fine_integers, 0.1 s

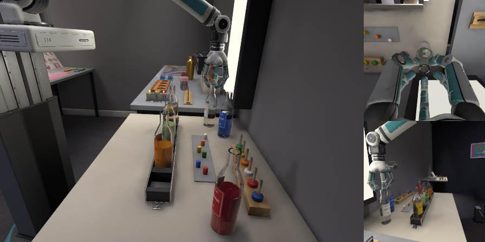R 719 273 214, 0 0 -100, 69 72 0, 41, tips 0 -28 146, 27 -9 147, 17 24 146, -16 23 147, -28 -9 146. Base. Camera 747 -640 401, -17 90 -39, 98 20 4
71915,27252,21405,11669,29164,-20,4113,0,-2832,14639,2702,-852,14659,1730,2385,14617,-1629,2266,14669,-2797,-913,14623,0,0,0

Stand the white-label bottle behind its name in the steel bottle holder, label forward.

71947,27298,19449,11668,29156,-11,3343,0,-2450,14642,2202,-752,14659,1581,2157,14619,-1329,1866,14669,-2397,-813,14623,1,1,0
